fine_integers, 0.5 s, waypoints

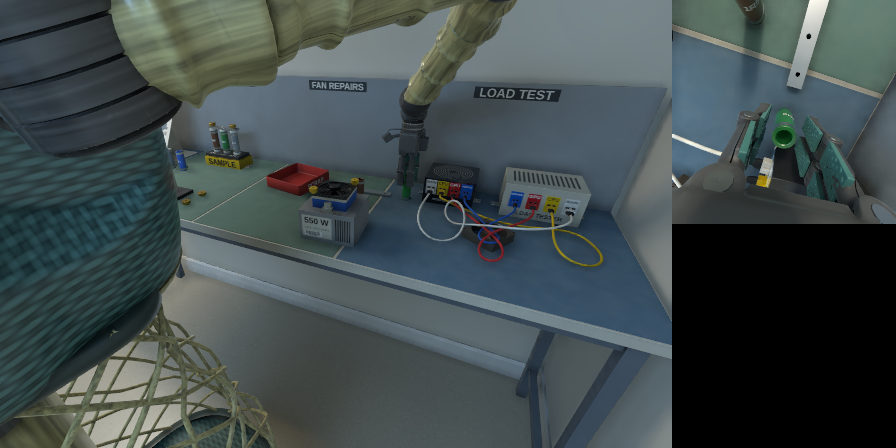R 860 -139 925, -1 0 -100, 97 24 -1, 44. Base. Camera -29 -564 1318, 67 54 -50, 62 -78 -2
86029,-13927,92467,-19280,-24734,76,4385,0,0,0

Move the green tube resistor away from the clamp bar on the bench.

86056,-13890,92483,-19296,-24729,70,1882,1,0,-2
